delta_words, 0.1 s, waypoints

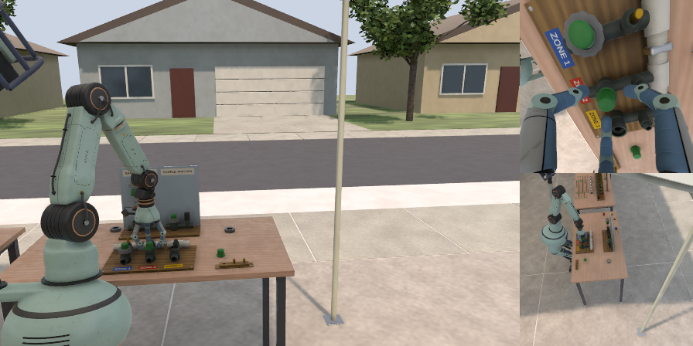R -424 604 1420, 0 100 0, 65 0 76, 59, tips 0 -37 147, 32 18 147, -33 19 147. Base. Camera 685, 0 23 97, 100 1 0

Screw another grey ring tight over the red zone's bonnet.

R up 7 ccw 1 open 1i501501500m499501500 B500500500
